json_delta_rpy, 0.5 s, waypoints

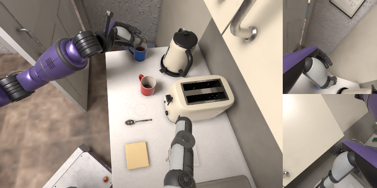R 624 -361 480, 94 -1 -35, -1 -100 0, 168, tips 26 -19 216, 37 182 218, 7 183 219, -22 184 213, -49 181 180. L 1044 136 135, 70 -55 -46, -47 -84 27, 60, tips 26 -39 217, 37 -125 219, 7 -125 219, -22 -126 213, -48 -129 191. Camera 536 -227 726, 36 23 -91, 60 -80 4

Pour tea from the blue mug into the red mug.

{"right": {"position": {"x": 0.5, "y": 0.5, "z": 0.1}, "rotation": {"roll": 0.0, "pitch": -0.1, "yaw": 0.1}}, "left": {"position": {"x": -39.6, "y": 69.0, "z": -8.8}, "rotation": {"roll": 12.0, "pitch": 9.0, "yaw": -6.8}, "grip": 0.20, "thumb": {"thumb_x": 0.1, "thumb_y": -10.6, "thumb_z": 0.0}, "index": {"index_x": 0.0, "index_y": 14.2, "index_z": 0.1}, "middle": {"middle_x": 0.0, "middle_y": 15.4, "middle_z": 0.1}, "ring": {"ring_x": 0.0, "ring_y": 15.5, "ring_z": 0.1}, "little": {"little_x": 0.5, "little_y": -0.4, "little_z": 0.0}}}
